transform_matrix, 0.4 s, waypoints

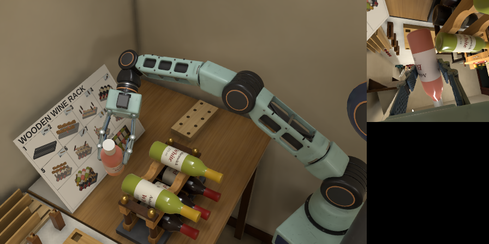R 509 414 244, -55 67 -50, -71 -69 -15, 57. Base. Camera -145 724 1070, 53 -47 -71, -65 -76 0
matrix: 0.442 -0.712 -0.546 0.509 -0.271 -0.686 0.675 0.414 -0.855 -0.150 -0.496 0.244; gripper: 0.057
base: 0.000 0.000 0.000

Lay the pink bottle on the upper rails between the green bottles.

matrix: 0.751 -0.456 -0.478 0.472 -0.238 -0.862 0.449 0.379 -0.616 -0.223 -0.755 0.272; gripper: 0.046
